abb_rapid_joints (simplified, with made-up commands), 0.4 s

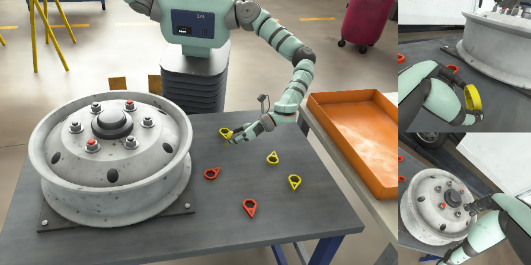R joints 148 66 -78 100 -117 119 -153, 455 -105 469, 0 0 -100, 100 0 0, 81, tips 13 -10 103, 18 89 104, 3 90 105. L joints 59 65 -53 73 154 -46 2, 625 232 58, -17 -81 -57, -98 20 0, 26, tips 12 -12 104, 13 -64 105, 5 -37 56. Torso joints 152. Base. Camera 1506 242 783, -77 -11 -63, -17 98 4
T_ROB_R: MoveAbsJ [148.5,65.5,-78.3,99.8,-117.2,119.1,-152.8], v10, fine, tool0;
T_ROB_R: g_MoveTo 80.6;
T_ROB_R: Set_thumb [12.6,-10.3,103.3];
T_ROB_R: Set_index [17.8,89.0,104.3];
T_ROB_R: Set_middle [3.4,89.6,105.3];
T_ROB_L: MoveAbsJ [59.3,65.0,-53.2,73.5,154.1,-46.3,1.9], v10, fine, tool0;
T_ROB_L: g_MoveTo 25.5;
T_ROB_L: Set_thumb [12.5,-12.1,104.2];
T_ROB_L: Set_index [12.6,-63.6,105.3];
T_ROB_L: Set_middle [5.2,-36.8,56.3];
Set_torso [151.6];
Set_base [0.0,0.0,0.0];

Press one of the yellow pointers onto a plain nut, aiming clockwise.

T_ROB_R: MoveAbsJ [148.5,65.6,-78.3,99.9,-117.2,119.1,-152.8], v10, fine, tool0;
T_ROB_L: MoveAbsJ [54.2,54.0,-41.5,64.0,156.6,-51.1,2.2], v150, fine, tool0;
T_ROB_L: g_MoveTo 10.5;
T_ROB_L: Set_thumb [13.7,-19.1,103.3];
T_ROB_L: Set_index [13.6,-57.6,104.3];
T_ROB_L: Set_middle [5.2,-37.8,54.2];
Set_base [-0.1,-0.1,0.0];
